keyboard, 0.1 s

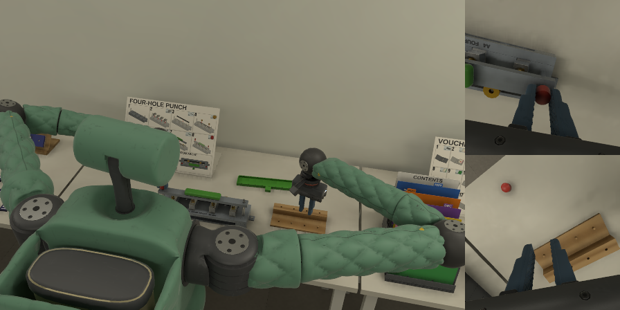R 276 1123 1239, 0 100 0, -85 0 53, 22. L -249 1171 1421, 0 100 0, -98 0 21, 19. Base. Camera 1296, 1 59 81, 100 -2 0

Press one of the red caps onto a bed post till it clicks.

L> x19
